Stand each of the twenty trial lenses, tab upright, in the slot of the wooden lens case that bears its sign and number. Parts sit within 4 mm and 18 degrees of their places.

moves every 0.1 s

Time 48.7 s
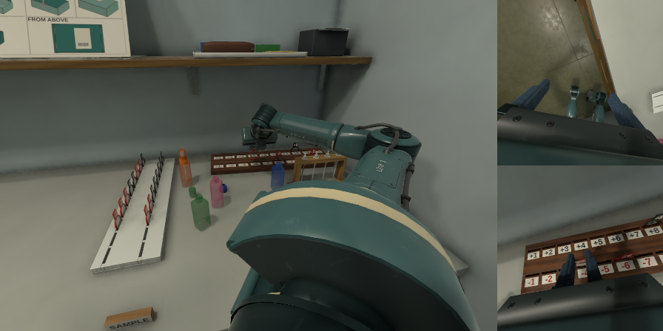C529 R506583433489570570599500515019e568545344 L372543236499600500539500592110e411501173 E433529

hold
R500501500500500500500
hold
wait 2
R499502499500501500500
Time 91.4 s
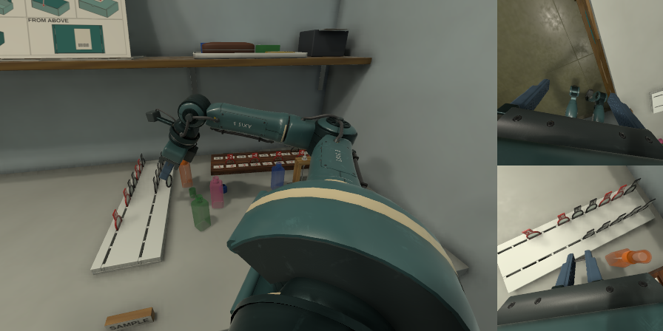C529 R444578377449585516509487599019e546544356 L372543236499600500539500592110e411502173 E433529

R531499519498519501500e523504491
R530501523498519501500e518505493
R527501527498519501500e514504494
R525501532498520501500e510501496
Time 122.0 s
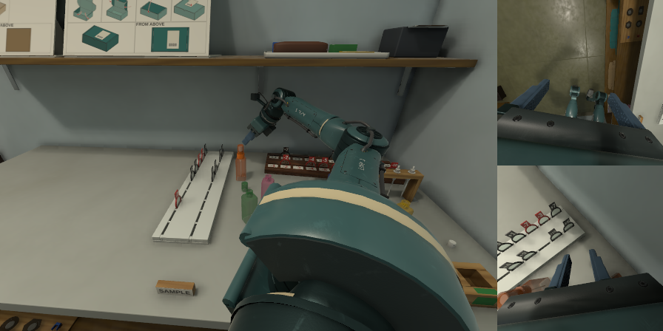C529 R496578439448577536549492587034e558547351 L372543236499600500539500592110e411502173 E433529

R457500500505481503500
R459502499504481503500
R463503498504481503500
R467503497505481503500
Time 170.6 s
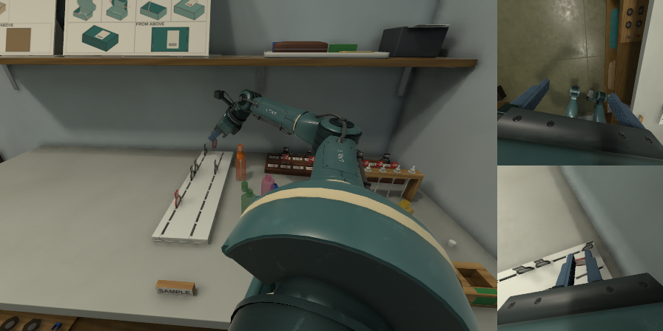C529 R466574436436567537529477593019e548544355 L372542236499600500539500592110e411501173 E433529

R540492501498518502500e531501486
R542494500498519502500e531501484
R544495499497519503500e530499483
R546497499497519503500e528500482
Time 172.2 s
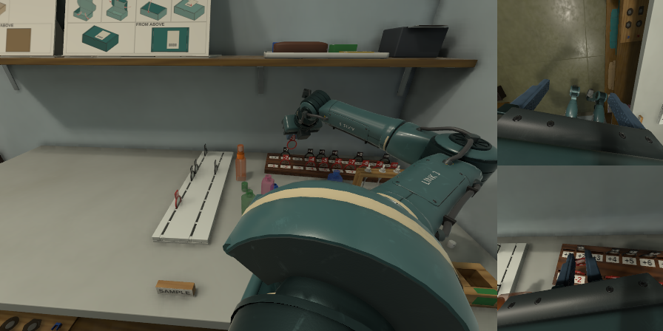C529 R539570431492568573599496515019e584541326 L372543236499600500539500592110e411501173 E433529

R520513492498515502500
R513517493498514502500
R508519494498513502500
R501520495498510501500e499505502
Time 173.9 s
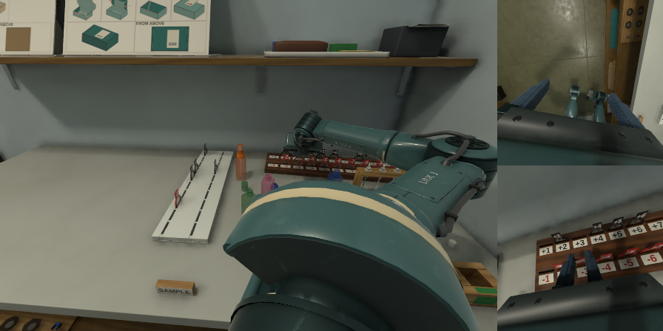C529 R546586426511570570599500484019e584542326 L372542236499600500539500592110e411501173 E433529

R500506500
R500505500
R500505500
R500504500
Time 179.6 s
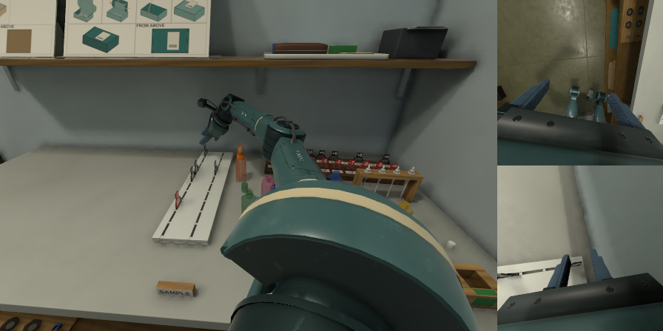C529 R454582449439570537506458590037e520547361 L372543236499600500539500592110e411501173 E433529

R500515500
R500528500500499499497
R500526501
R500514500500500500490
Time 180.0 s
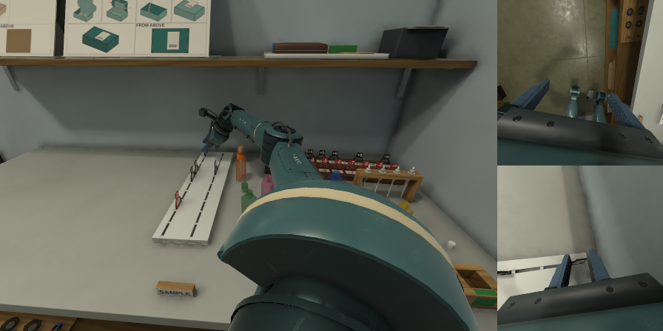C529 R454591449439571536505458591030e519550361 L372543236499600500539500592110e411501173 E433529

R499506495
R500505490
R500504492
hold
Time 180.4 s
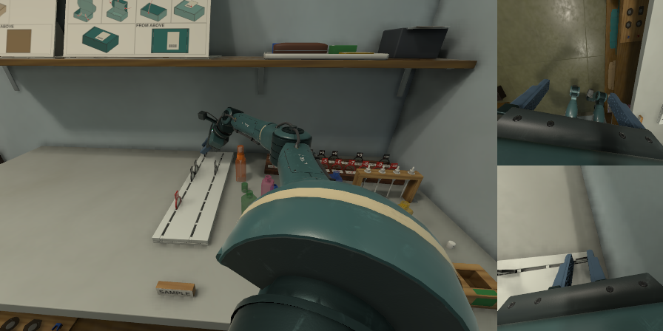C529 R454592446439571537506458590026e524550360 L372543236499600500539500592110e411501173 E433529

hold
R500500500500500500490
hold
hold
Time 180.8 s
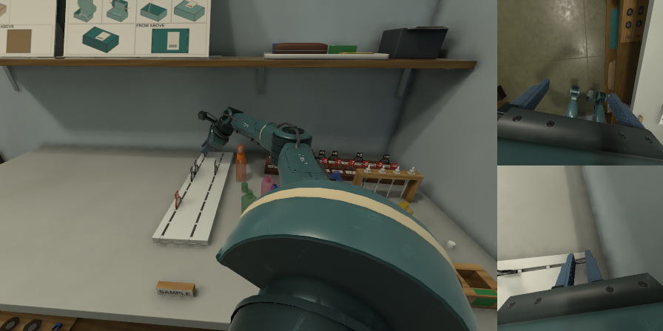C529 R454592446439571537506458590019e524550360 L372543236499600500539500592110e411501173 E433529

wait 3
R500496500
R500491500
R500484500
R502481499
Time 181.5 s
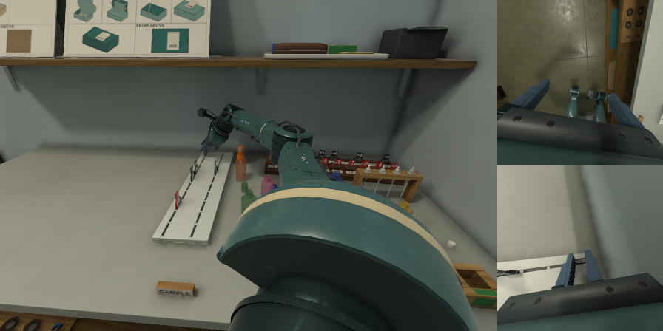C529 R454589446439571537506458590019e524549360 L372543236499600500539500592110e411501173 E433529

R514480498499503501500
R528482496499507502500
R541484494498511503500
R548487493497513503500
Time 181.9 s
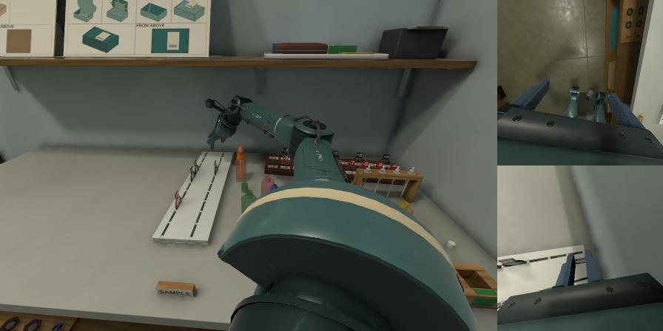C529 R462582445441570540513459590019e537546359 L372543236499600500539500592110e411501173 E433529

R553489493496515503500e548493484
R555491493496516504500e546494481
R556492493497517504500e544494478
R557493492496518504500
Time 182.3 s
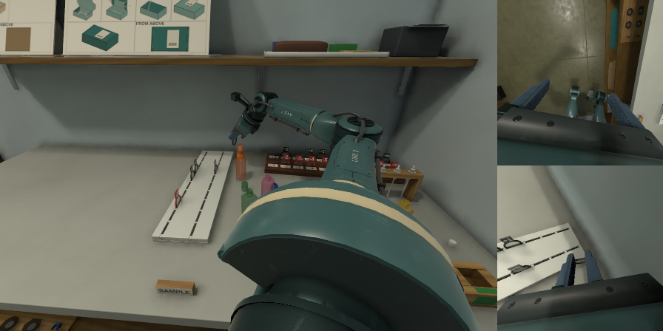C529 R487575442449569551538464585019e557542351 L372542236499600500539500592110e411501173 E433529

R557495492496519505500
R557497492496519505500
R557497491496518504500e529492475
R557497491496518504500e526494475
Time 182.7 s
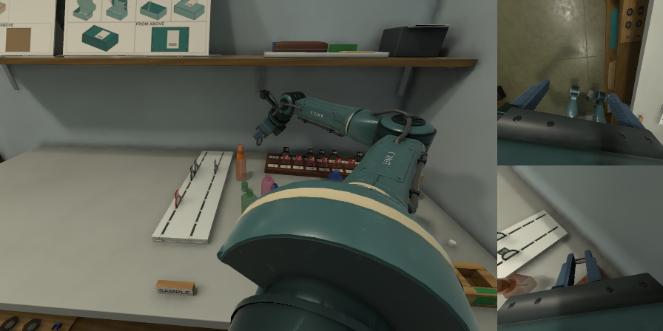C529 R511573439459569560562472573019e571538340 L372542236499600500539500592110e411501173 E433529

R557497491496519505500e524493474
R558498491496519505500e522492473
R558499490496519504500e519493475
R557500490496519504500e516494477
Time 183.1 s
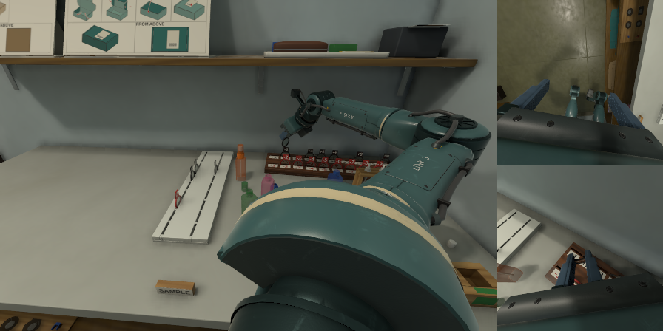C529 R536572435472569566581480555019e581535329 L372542236499600500539500592110e411501173 E433529

R557500491496519504500e514494477
R558501492496519504500e511495481
R559502493496518504500e509497483
R558503494496518504500e507498486
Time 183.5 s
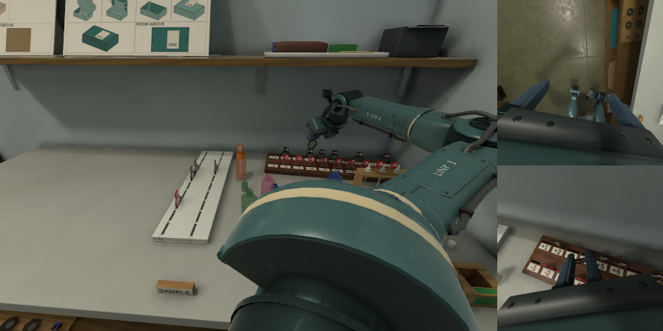C529 R560572432486572568594488531019e586533321 L372542236499600500539500592110e411501173 E433529

R557505495496518504500e505500490
R554507497497518504500
R550509501497517504500
R544511504497516503500
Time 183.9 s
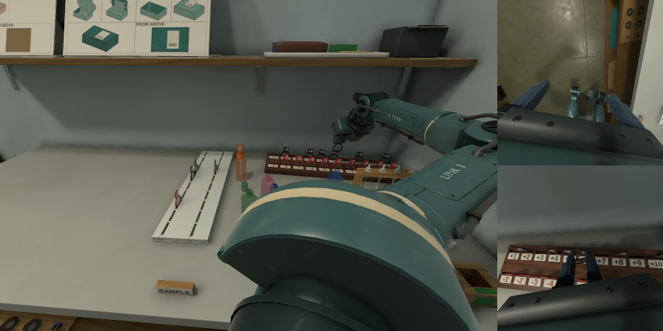C529 R581574431498574567599495509019e587534319 L372543236499600500539500592110e411501173 E433529

R533514508497514503500
R523516510498513502500
R513516512498510502500
R506515511499507501500
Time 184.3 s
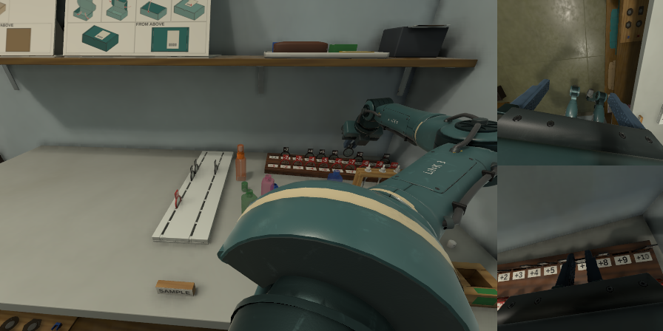C529 R594581435508577563599499488019e584535325 L372543236499600500539500592110e411501173 E433529

R501511507499504501500
R500505503
R500502500
hold
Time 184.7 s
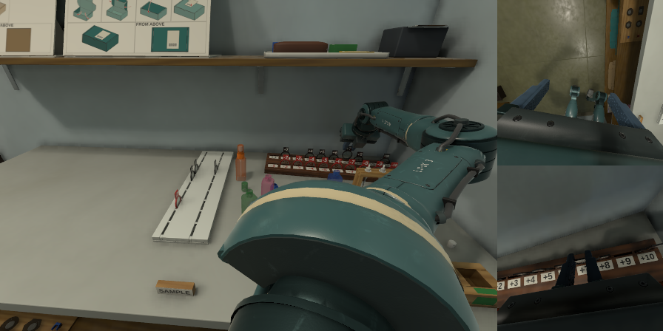C529 R595584437510578562599500484019e582536328 L372543236499600500539500592110e411501173 E433529

hold
hold
R500501500
R500502500
R500504501
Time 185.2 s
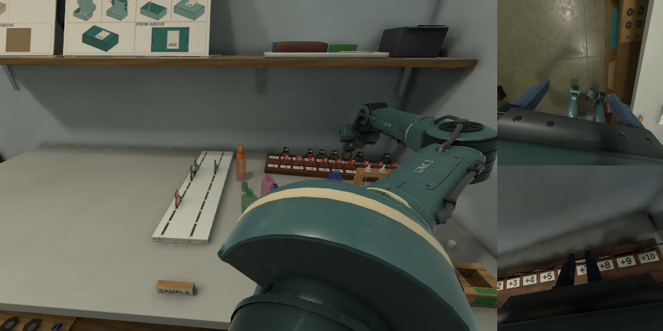C529 R595584437510578562599500484019e582537327 L372543236499600500539500592110e411501173 E433529

R499505501
R499505500
R500505500
R501505500
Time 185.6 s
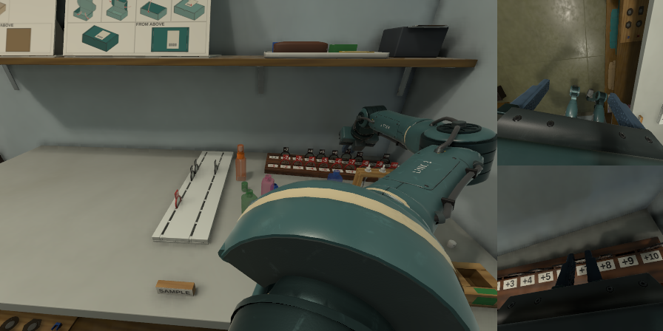C529 R595587437510578562599500484019e582537328 L372543236499600500539500592110e411501173 E433529

R500506500
R499505500
R499505500
R500504500
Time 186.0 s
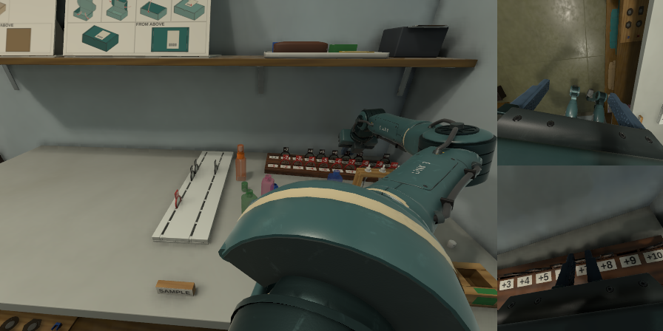C529 R595588437510578562599500484019e582538328 L372543236499600500539500592110e411501173 E433529

hold
hold
R500501500500500500510
R500501500500500500509
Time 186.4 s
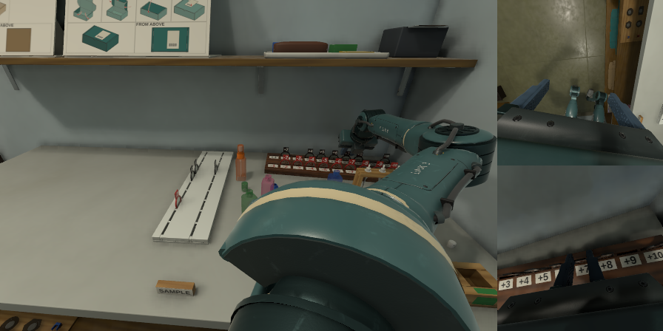C529 R595589437510578562599500484028e582538328 L372543236499600500539500592110e411501173 E433529

R500501500
hold
hold
hold
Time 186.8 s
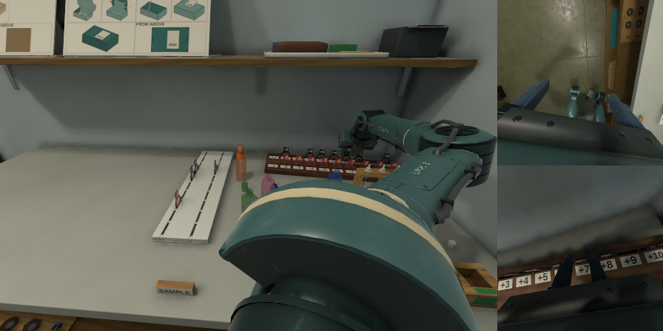C529 R595589437510578562599500484028e582538328 L372543236499600500539500592110e411501173 E433529

hold
hold
R500488500500500500504
R499478500500499500500
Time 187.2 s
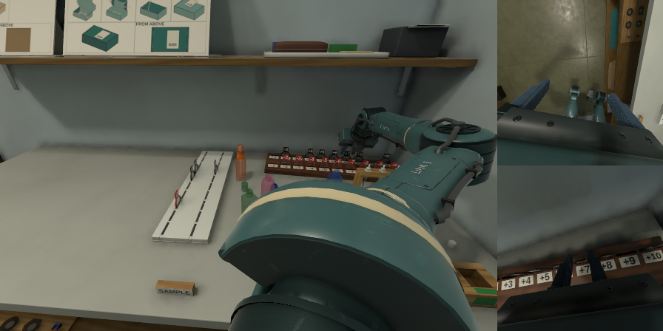C529 R595586437510578562599500485032e582538328 L372542236499600500539500592110e411501173 E433529

R490475501500496500500e500494499
R478478503500493500500e499494499
R466483504500490500500e499497500
R457487504501488500500
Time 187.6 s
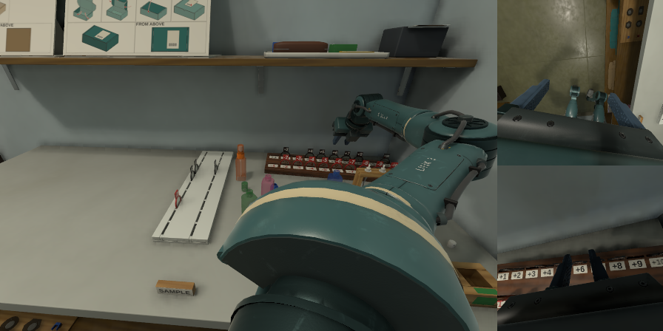C529 R584578438502578563600500496032e582535328 L372543236499600500539500592110e411501173 E433529

R450492505501485500500
R446495505501483500500
R442497505501482501500
R441498504501482501500
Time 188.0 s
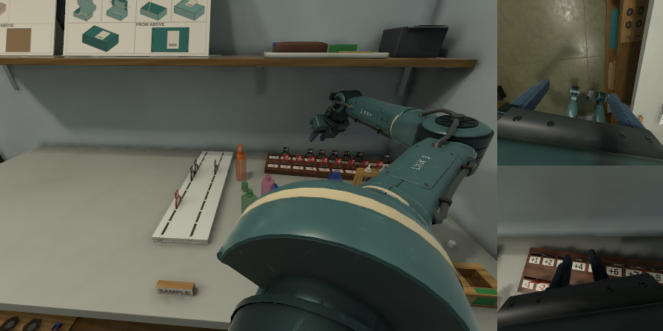C529 R561576440487577563598501520032e580535330 L372543236499600500539500592110e411501173 E433529

R440499502500481501500e491508513
R440500501500480500500e489510515
R441499501501480500500
R441499500501481501500
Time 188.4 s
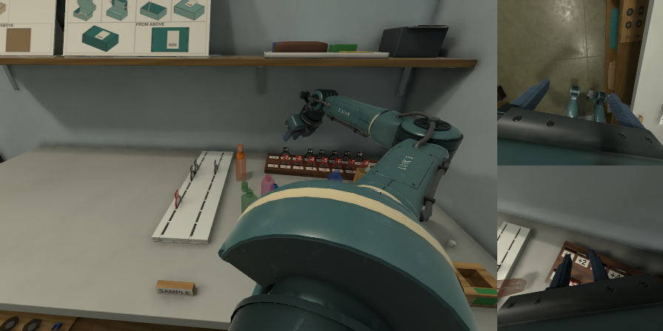C529 R535576440469576557588501547032e576538336 L372543236499600500539500592110e411501173 E433529

R441499499501481501500
R441499497501480501500
R441498496501480500500
R441497495501480500500
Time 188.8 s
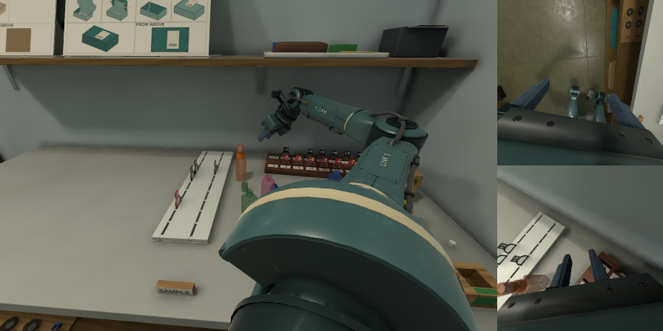C529 R510576438454576546571501570032e568540343 L372543236499600500539500592110e411501173 E433529

R441498493500481501500
R443497491500481501500
R443497489501481500500
R443497487501481500500
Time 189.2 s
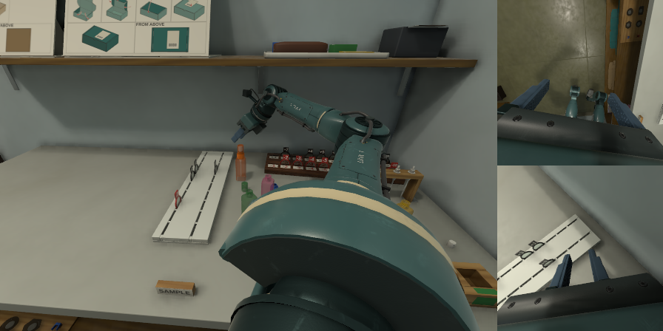C529 R486575434443575532549501587032e557542351 L372543236499600500539500592110e411501173 E433529

R445500483501481501500
R448502480501482501500
R453506478501483501500
R457510476500485500500
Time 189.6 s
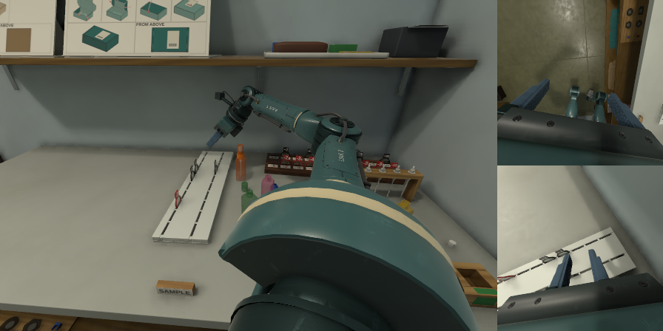C529 R467576426436575518527500596032e546544356 L372543236499600500539500592110e411501173 E433529

R463514476500487500500
R469515477500488500500
R478514481500490501500
R486512486500493500500
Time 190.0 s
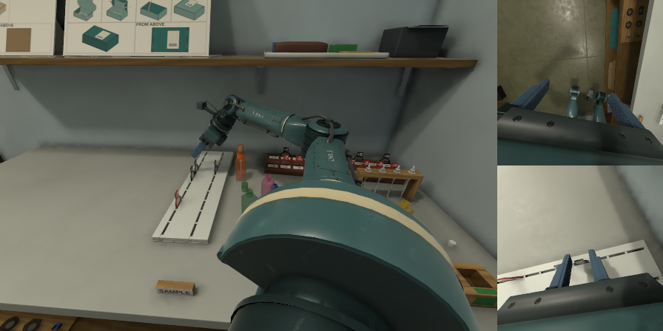C529 R453583416433574506509500600032e541545358 L372543236499600500539500592110e411501173 E433529

R494509493500496500500
R498505498
hold
R500501500
hold
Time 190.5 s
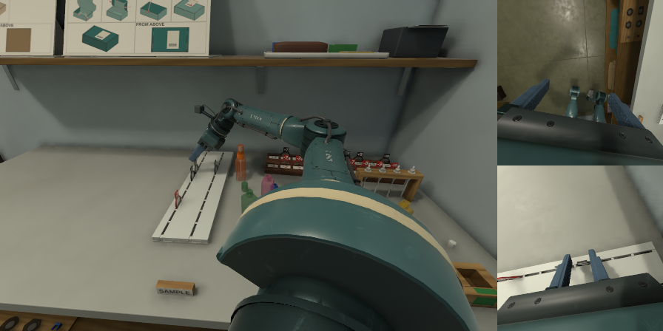C529 R452585415433574504507500600032e540546358 L372543236499600500539500592110e411501173 E433529

hold
R500507500
R500513500500500500495
R500514500
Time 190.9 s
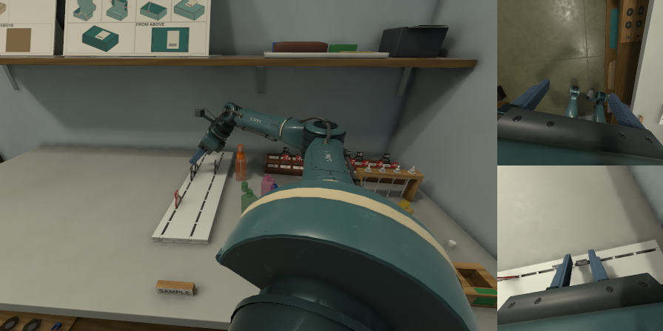C529 R452588415433574504507500600027e540546358 L372543236499600500539500592110e411501173 E433529

R500510500
R500506500
hold
hold
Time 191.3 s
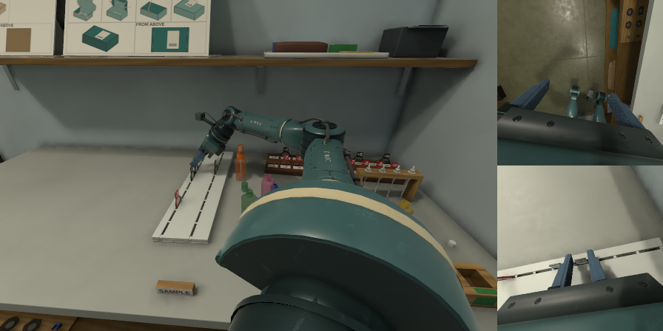C529 R452590415433574504507500600027e540546358 L372543236499600500539500592110e411501173 E433529

R500500500500500500489
hold
hold
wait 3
R500496500
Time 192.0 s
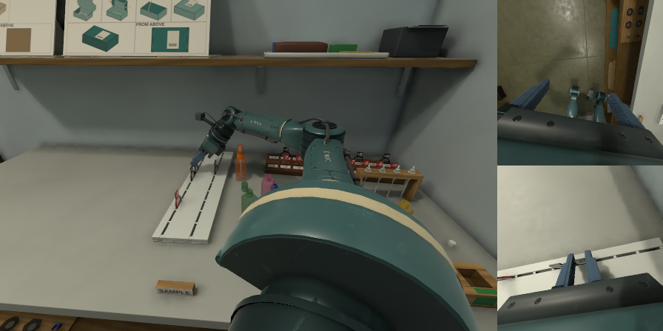C529 R452590415433574504507500600019e540546358 L372543236499600500539500592110e411501173 E433529

R500491500
R500485500
R501480501
R504480505500504500500
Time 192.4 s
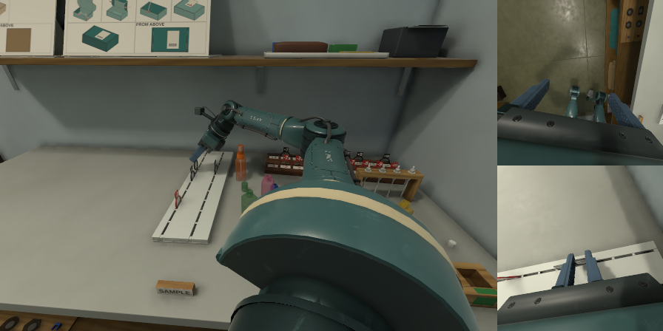C529 R452586415433574504507500600019e540546358 L372543236499600500539500592110e411501173 E433529

R509482510500509500500
R514485514500514500500
R519488518500516500500
R522491520500518500500
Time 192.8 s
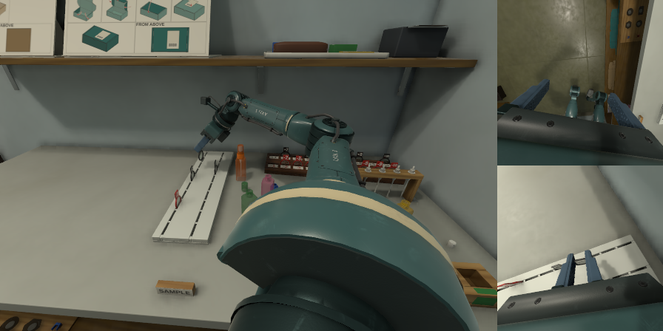C529 R456579419435575514521500598019e544544357 L372543236499600500539500592110e411501173 E433529

R525492522500519500500
R527494522500520500500
R529495522500520500500
R531497521500520500500e513500495
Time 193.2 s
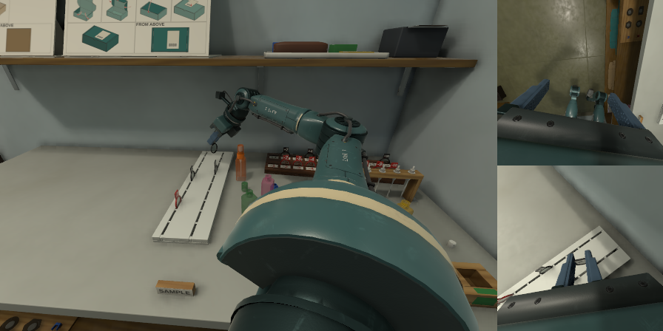C529 R468575430442574534551500586019e549543355 L372543236499600500539500592110e411501173 E433529

R533499520500520500500e513500494
R534500518500520500500e514500495
R534500515500519500500e513499494
R535501513500519500500
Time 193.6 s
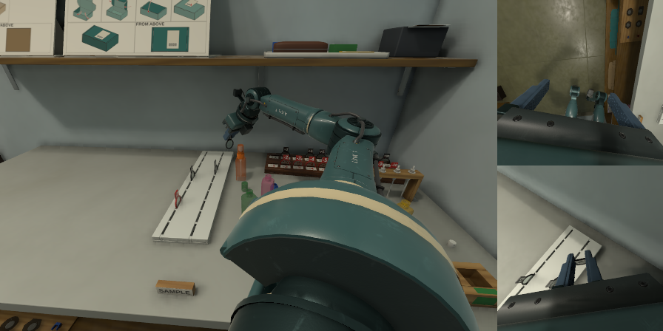C529 R482575438454574549573500568019e555543352 L372542236499600500539500592110e411501173 E433529

R535502512500520499500
R534501510500520499500
R534500509500520500500
R534500508500520500500
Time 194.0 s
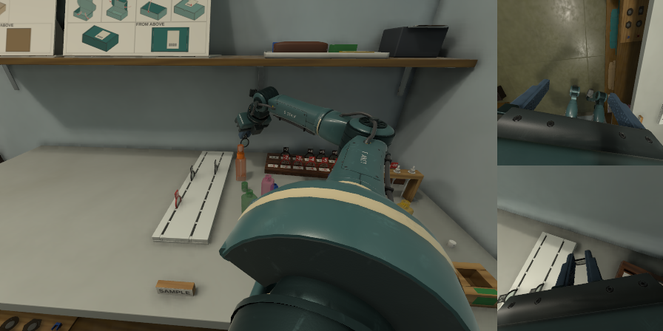C529 R495575442468574559588500548019e559542350 L372543236499600500539500592110e411501173 E433529

R534501507500519500500
R532501506500519500500
R532502506500520500500
R530504505500520500500
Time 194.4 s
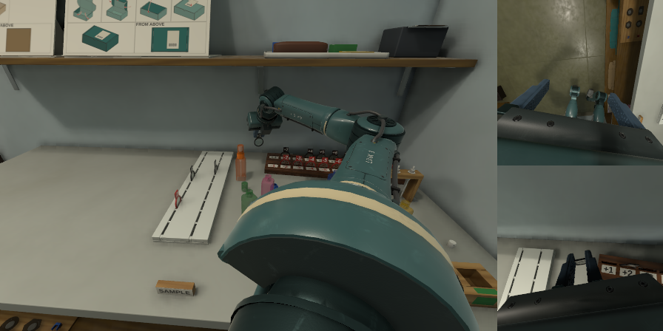C529 R511575445488574566598500518019e562540348 L372543236499600500539500592110e411501173 E433529

R529507504500519500500
R527510503499517500500
R524513503499515500500
R519515501500512500500
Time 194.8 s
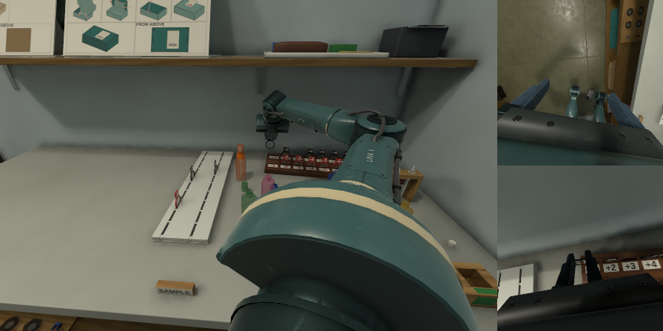C529 R521578447503574567600500495019e562540348 L372543236499600500539500592110e411501173 E433529

R514515501500509500500
R508511500
R502506500
hold
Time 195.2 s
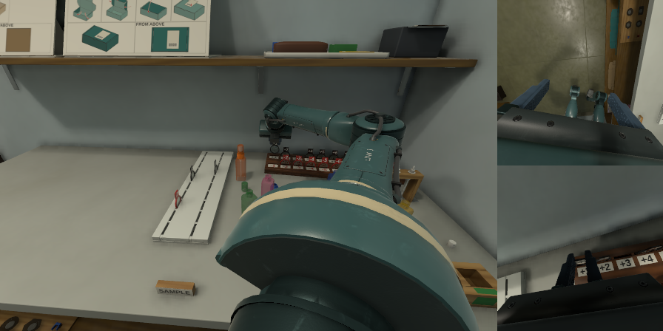C529 R526584447510574566599500484019e562540348 L372543236499600500539500592110e411501173 E433529

hold
R500500500
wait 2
R500501500
R500503500
R500504500e500505501
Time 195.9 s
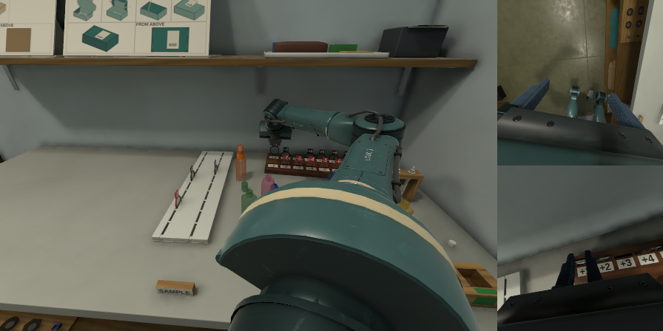C529 R526585447510574566599500485019e562540348 L372543236499600500539500592110e411501173 E433529

R499505500e500504500
R499505500
R500506500
R500505500
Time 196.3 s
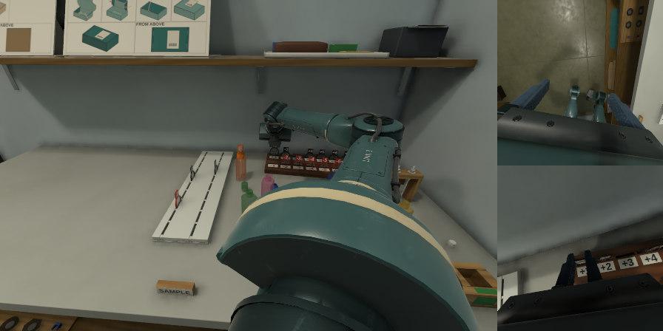C529 R526587447510574566599500485019e562540348 L372543236499600500539500592110e411501173 E433529

R500506500
R500505500
R500505500
hold
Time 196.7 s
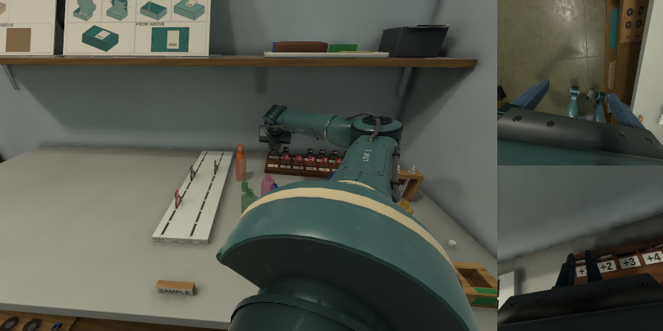C529 R526589447510574566599500485019e562540348 L372542236499600500539500592110e411501173 E433529

hold
hold
R500500500500500500510
R500500500500500500509
hold
